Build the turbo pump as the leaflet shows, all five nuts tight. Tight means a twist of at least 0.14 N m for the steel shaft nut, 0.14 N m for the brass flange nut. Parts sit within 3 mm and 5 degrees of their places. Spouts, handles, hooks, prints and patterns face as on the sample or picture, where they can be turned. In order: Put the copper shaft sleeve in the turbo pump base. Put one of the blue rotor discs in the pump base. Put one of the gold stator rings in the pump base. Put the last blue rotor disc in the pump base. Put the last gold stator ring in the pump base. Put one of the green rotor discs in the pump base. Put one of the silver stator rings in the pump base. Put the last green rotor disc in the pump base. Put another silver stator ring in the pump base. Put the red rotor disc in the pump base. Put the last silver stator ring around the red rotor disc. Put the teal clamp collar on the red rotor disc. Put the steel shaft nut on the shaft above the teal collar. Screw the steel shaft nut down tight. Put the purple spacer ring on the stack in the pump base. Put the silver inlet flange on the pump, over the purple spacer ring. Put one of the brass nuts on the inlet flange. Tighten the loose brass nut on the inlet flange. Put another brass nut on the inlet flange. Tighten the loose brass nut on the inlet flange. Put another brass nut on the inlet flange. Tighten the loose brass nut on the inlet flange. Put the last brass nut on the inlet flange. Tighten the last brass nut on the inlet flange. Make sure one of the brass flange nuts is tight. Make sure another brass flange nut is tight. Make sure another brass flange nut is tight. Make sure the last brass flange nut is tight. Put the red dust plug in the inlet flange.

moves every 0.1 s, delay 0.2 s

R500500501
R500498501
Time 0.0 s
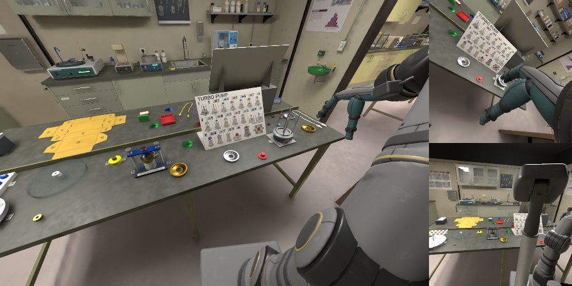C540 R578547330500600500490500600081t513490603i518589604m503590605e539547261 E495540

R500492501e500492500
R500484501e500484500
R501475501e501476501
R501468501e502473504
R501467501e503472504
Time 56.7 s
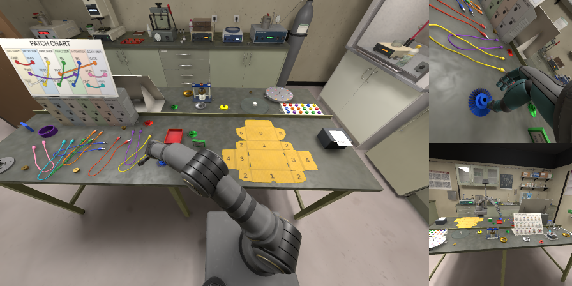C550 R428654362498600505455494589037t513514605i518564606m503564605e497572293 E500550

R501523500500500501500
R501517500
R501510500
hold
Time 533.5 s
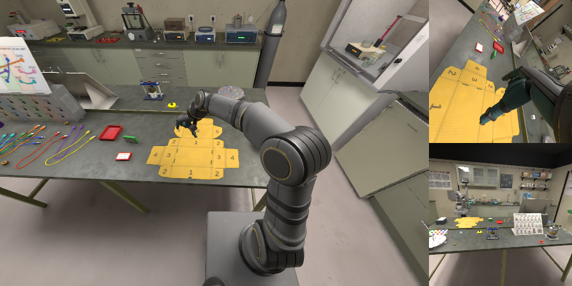C550 R471612365499600501413498549060t513490603i513589604m505536562e536549289 E500550

B505559499
B505561499
B506564499
B506566499
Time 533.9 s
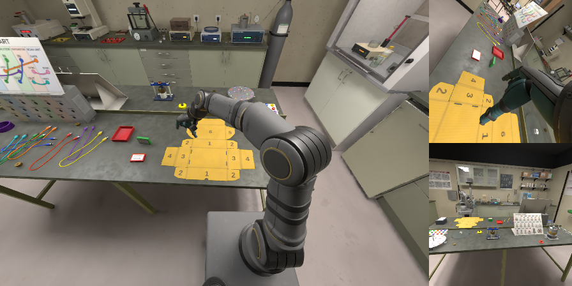C550 R471612365498600501413498549060t513490603i513589604m505536562e536549289 E500550

B506569499
B506570499
B506572499
B506574499
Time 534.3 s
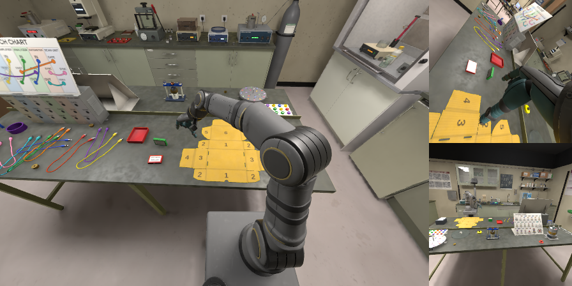C550 R471612365499600501413498549060t513490603i513589604m505536562e536549289 E500550

B506576499
B506577499
B507579499
B507580499
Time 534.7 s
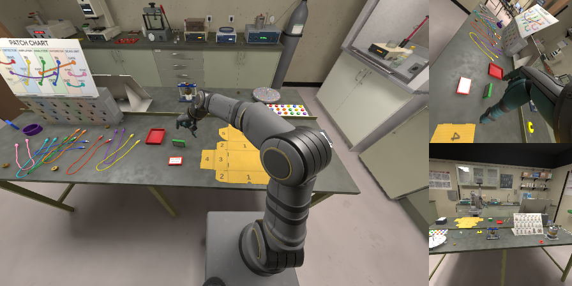C550 R471612365499600501413498549060t513490603i513589604m505536562e536549289 E500550

B507581499
B507581499
B507582499
B507582499
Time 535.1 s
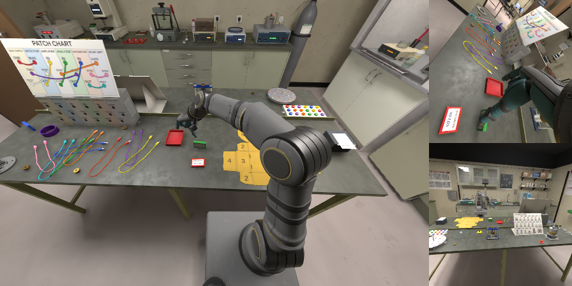C550 R471612365499600501413498549060t513490603i513589604m505536562e537549289 E500550

B507583499
B507583499
B507583499
B507582498
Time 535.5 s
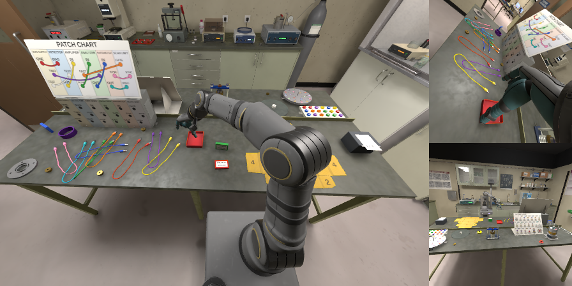C550 R471612365499600501413498549060t513490603i513589604m505536562e536549289 E500550

B507582498
B507581499
B507581499
B506580499
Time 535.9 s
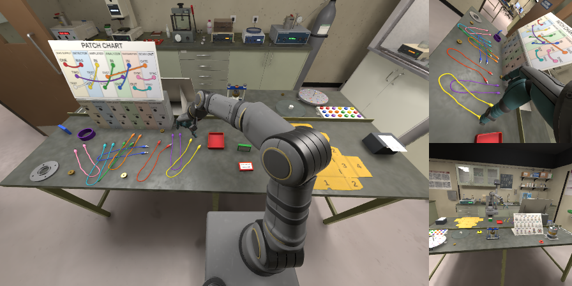C550 R471612365499600501413498549060t513490603i513589604m505536562e537549289 E500550

B506579499
B506577499
B507576499
B507574499
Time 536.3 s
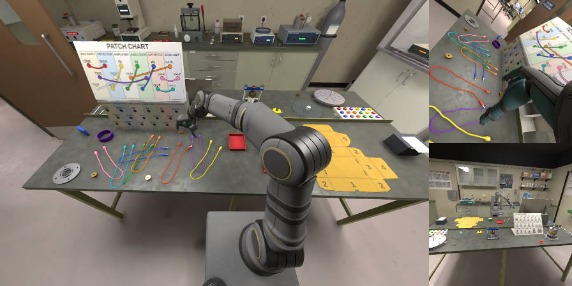C550 R471612365499600501413498549060t513490603i513589604m505536562e537549289 E500550

B506573499
B506571499
B506569499
B506566499
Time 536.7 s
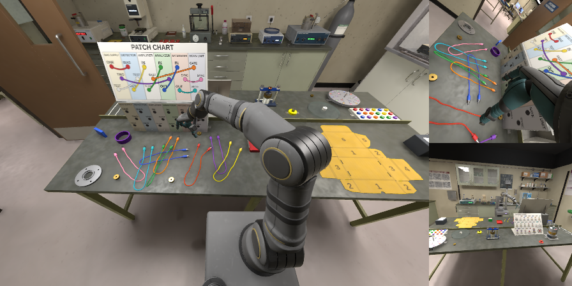C550 R471612365499600501413498549060t513490603i513589604m505536562e537549289 E500550

B505564499
B505562499
B505560499
B505557499
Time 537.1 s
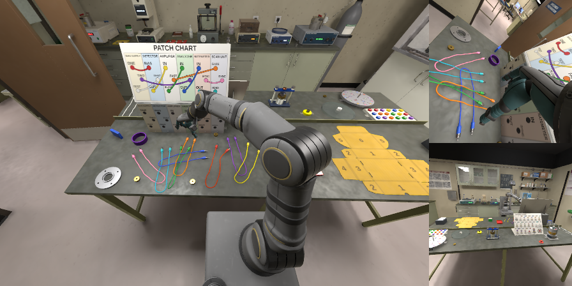C550 R471612365499600501413498549060t513490603i513589604m505536562e537549289 E500550

B504553499
B504550499
B504548500
B504545500
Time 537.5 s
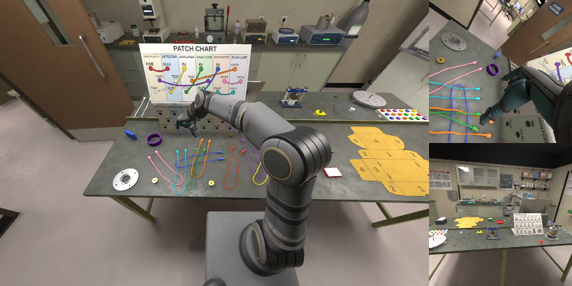C550 R471612365499600501413498549060t513490603i513589604m505536562e537549289 E500550

B504541500
B503538499
B503535499
B503531499
